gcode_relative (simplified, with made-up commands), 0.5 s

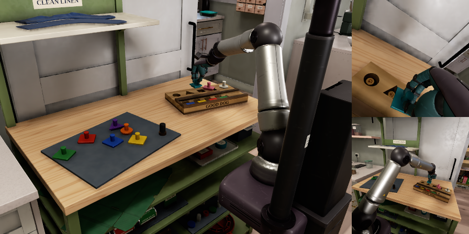R 671 -260 109, 13 5 -99, 97 -22 12, 4, tips 15 38 123, 24 63 125, 6 53 123, -10 43 56, -22 42 51. Base. Camera -322 758 625, 67 -59 -45, -66 -75 2

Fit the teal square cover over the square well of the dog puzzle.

G91 G1 X13.3 Y-35.6 Z-29.1 A0.5 B-0.2 C0.7 S0.0
M100 (thumb) -0.5 -0.7 -0.2
M100 (index) -0.8 1.9 0.9
M100 (middle) -0.5 0.3 0.1
